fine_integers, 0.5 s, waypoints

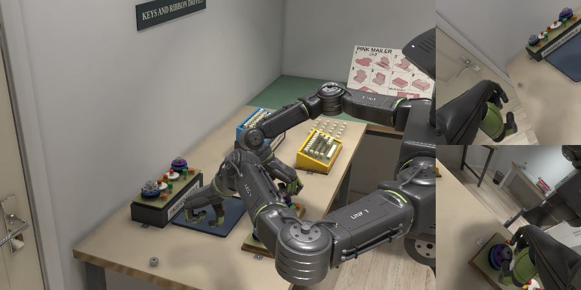R 433 -152 890, -1 1 -100, -98 -19 1, 22, tips 17 21 107, 17 73 108, 6 44 74, -10 40 66, -22 39 60. L 517 256 999, 0 -1 -100, -100 -2 0, 11, tips 17 -28 106, 18 -66 108, 6 -43 74, -10 -40 66, -21 -39 59. Base. Camera 66 1184 1687, 37 -83 -41, -91 -41 0
43314,-15193,88964,24184,-19995,-212,2185,1661,2136,10680,1655,7251,10801,633,4391,7431,-1000,4001,6603,-2165,3862,5999,51706,25592,99929,22366,-21956,19,1143,1734,-2826,10623,1778,-6596,10792,622,-4344,7398,-971,-4024,6628,-2130,-3861,5919,0,0,0

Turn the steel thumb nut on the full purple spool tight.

43219,-15338,88993,27833,-14477,-188,2175,1658,2145,10678,1653,7246,10805,634,4392,7442,-1005,3992,6601,-2140,3859,5998,51682,25588,100001,22371,-21968,19,1155,1731,-2747,10662,1779,-6581,10794,622,-4362,7389,-976,-4023,6639,-2077,-3887,5870,0,1,1
